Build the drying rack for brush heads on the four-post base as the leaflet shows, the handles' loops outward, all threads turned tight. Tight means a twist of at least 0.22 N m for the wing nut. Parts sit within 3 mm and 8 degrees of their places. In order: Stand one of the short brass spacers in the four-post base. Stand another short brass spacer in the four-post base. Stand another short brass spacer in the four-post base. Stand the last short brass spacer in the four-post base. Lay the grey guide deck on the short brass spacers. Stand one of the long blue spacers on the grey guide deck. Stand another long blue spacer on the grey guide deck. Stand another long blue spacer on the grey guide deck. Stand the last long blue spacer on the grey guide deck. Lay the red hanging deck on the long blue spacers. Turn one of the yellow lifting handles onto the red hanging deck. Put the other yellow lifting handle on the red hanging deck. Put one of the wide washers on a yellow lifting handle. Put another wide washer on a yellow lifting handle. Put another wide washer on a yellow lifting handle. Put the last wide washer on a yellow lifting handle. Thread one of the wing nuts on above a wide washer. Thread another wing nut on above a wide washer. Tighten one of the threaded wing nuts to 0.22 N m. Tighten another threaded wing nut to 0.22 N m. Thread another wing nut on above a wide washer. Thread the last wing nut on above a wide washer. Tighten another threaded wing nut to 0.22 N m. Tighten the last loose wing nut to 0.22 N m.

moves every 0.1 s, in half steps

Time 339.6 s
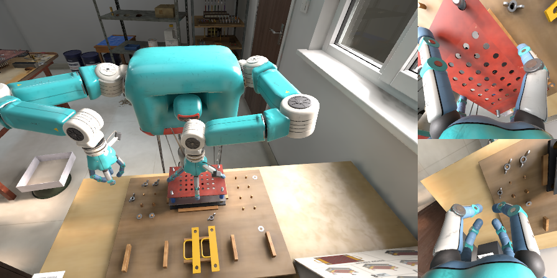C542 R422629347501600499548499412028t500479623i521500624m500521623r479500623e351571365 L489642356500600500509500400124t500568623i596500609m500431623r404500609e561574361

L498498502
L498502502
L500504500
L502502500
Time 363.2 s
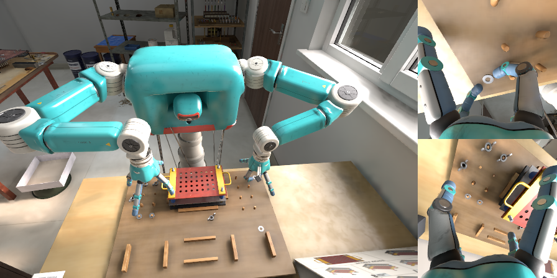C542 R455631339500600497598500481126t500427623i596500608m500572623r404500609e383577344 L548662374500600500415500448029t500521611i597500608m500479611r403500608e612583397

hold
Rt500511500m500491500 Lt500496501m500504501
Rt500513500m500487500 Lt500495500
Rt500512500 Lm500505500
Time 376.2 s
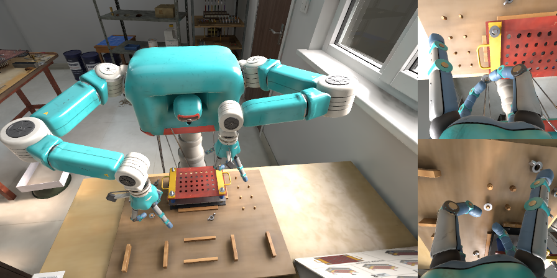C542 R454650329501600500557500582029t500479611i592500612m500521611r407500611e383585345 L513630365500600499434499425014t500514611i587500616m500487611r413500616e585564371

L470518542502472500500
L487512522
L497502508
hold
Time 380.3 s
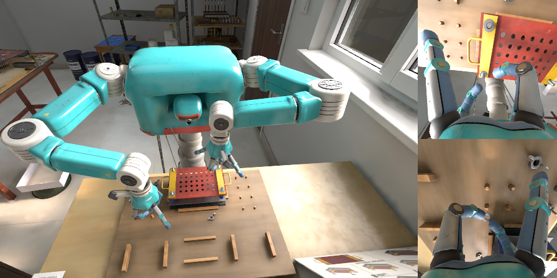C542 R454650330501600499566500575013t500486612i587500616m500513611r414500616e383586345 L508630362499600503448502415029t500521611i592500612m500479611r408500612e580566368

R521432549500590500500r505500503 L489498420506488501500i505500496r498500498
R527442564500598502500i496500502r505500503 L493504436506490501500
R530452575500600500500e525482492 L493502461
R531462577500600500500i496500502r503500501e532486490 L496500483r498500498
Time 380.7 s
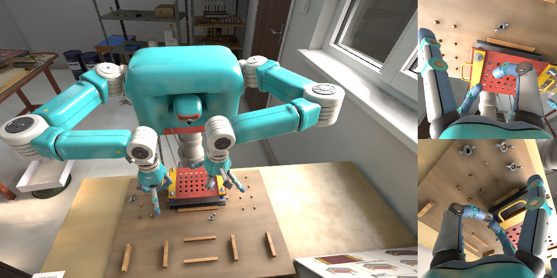C542 R460637343501600499599499515013t500486612i582500618m500513611r419500619e386582343 L506631348498600507454506411029t500521611i595500610m500479611r409500613e576568366

R533470579500600500500e544490488
R535476582502600500500
R530484573500590500500 L502496502
R522496558500572500500
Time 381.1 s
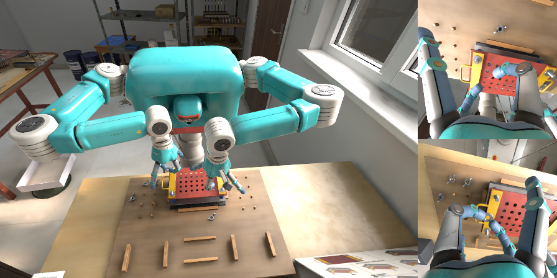C542 R467633360500600499584499446013t500486612i580500620m500513611r421500620e397580341 L506631347498600507454505411029t500521611i596500609m500479611r410500614e576569366

R515504538500546500500
R508502517500522500500
hold
R500498500502500498500
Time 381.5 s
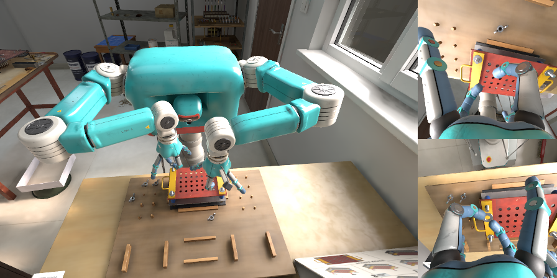C542 R469633365500600499571499429013t500486612i580500620m500513611r421500620e401581340 L506631348498600507454505411029t500521611i596500609m500479611r410500614e576569366

hold
R498498502500500500500
Lt500502502i499500500m500498502r497500497
Lt500512509i494500504m500487509r502500501
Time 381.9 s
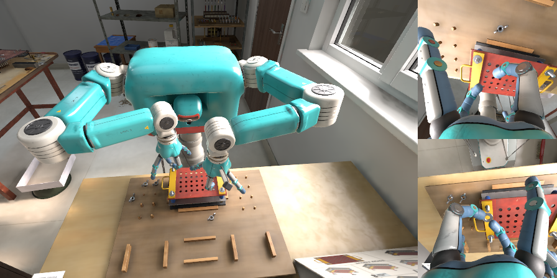C542 R469633365501600500571500430013t500486612i580500620m500513611r421500620e400581340 L506631348498600507454505411030t500522611i595500609m500479611r410500614e576569366

Lt500531515i486500510m500468515r509500506
Lt500544511i482500511m500457511r515500508
Lt500536504i485500508m500461503r513500506
Lt500524498m500475498r508500503
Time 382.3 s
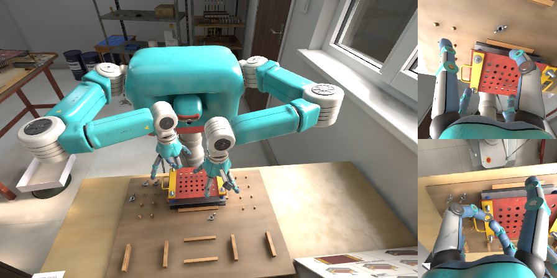C542 R469633365501600500571500430013t500486612i580500620m500513611r421500620e400581340 L506631348498600507454505411109t500562626i575500623m500439626r426500624e576569366

Li498500500r502500500
Li501500498r498500498
Lt500502499i503500497r496500497
R500504502 Lr496500497
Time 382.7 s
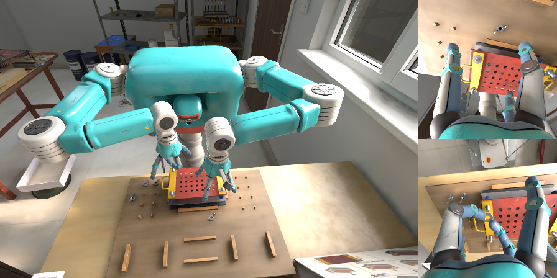C542 R469633365501600500571500430013t500486612i580500620m500513611r421500620e400581340 L506631348498600507454505411126t500572624i570500626m500427623r431500626e576569366

R500518502 Li503500497
R500524502
R500518500
R500510500
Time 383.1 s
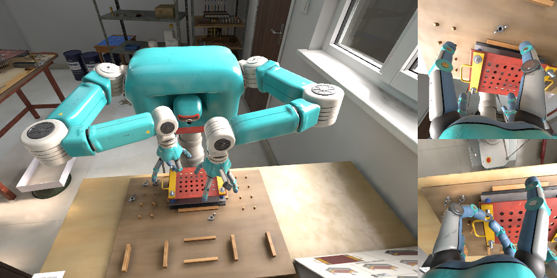C542 R469638365500600500571500430013t500486612i580500620m500513611r421500620e400584341 L506631348498600507454505411126t500573623i572500623m500427623r428500623e576569366

R500506502
R500510502
R500516502
R500514502
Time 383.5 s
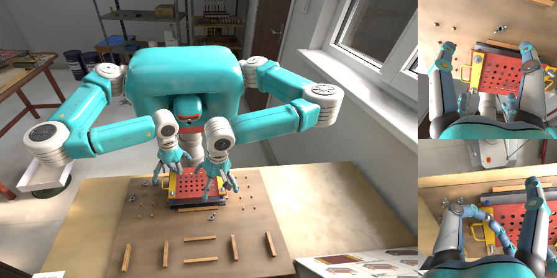C542 R469641365500600500571500430013t500486612i580500620m500513611r421500620e400586341 L506631348498600507454505411126t500573623i572500623m500427623r428500623e576569366

R500506502
hold
hold
Rm500496498 L499498494500498498500t500495500i495500500m500504500r504500500
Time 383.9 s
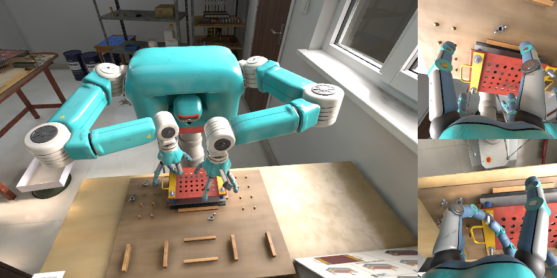C542 R469642365501600500571500430013t500486612i580500620m500513611r421500620e400587341 L506631348498600507454505411126t500573623i572500623m500427623r428500623e576569366

Rt500501499m500499499 L498498488t500488500i487500500m500512500r512500500
R498496502t500499500m500501500 L497496481502496500500t500488500
R500490502t500497500m500502500 L497496477502496500500t500490500i489500500m500510499r510500499
R500466502500498500500t500496500m500504500 L496498473502496500500t500493500i489500500m500510499r510500499
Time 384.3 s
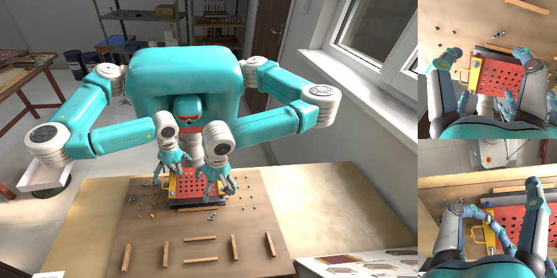C542 R469641365501600500571500430015t500485611i580500620m500513611r421500620e400586341 L505631343499600508456507410108t500560623i560500623m500439624r440500623e574569365

R496444501500490500500t500493500i507500496m500508500r493500496 L494498469502496500500t500494500i488500500m500510500r511500500
R478444499500456500500i511500493r490500494 L493500465502494500500t500495500i488500500m500511500r512500500
R458460498500424500500i513500492r490500494 L493500463504494499500t500495500i488500500m500512500r513500500
R452480497500422500500i509500493r489500493 L493502463504494499500t500493500i488500500m500511500r512500500
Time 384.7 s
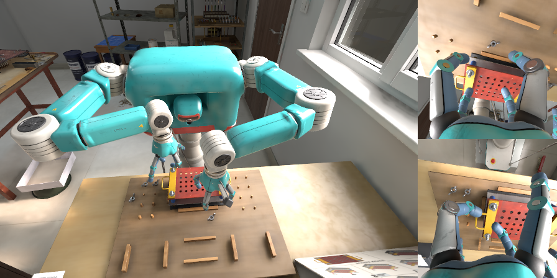C542 R464631364501600500589499454028t500479611i589500614m500520611r413500615e395580341 L504631336499599510460509409089t500553623i546500623m500452623r453500623e569570363

R460496498500440500500i507500495r491500494 L495504467502496500500t500492500i488500500m500512500r512500500
R478500501500466500500 L498512473502496500500t500491500i488500500m500512500r512500500
L497522481t500491500i488500500m500512500r512500500
Ri501500499r499500499 L497530490500498500500t500490500i488500500m500512500r512500500
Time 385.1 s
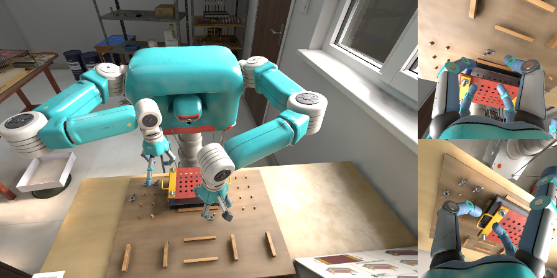C542 R458631364501600500598499482030t500478611i596500609m500521611r405500610e389579342 L503635329498599513462511408065t500543624i533500623m500465623r466500623e565573362

L498534498t500488500i487500500m500513500r512500500
L502534502t500487500i489500500m500513500r512500500
R500498502 L500532502t500487500i494500500m500506500r505500500
Rr498500498 L500528502t500487500i496500500m500506500r505500500
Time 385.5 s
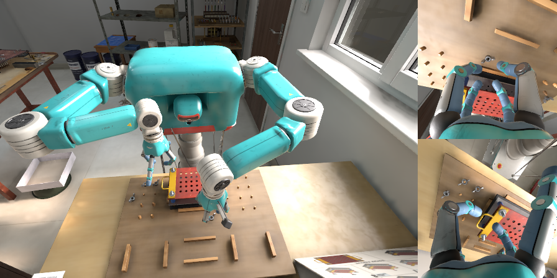C542 R459631364501600500598499482030t500478611i596500609m500521611r405500610e389579342 L503642329498599512463511408037t500529624i521500624m500478624r478500623e564577361

L500524502t500497499i494500498m500506498r505500498
L500518502t500495497i490500496m500512496r511500496
L500514502t500498499i498500499m500502499r502500499
Lt500494499i496500499m500504499r504500499
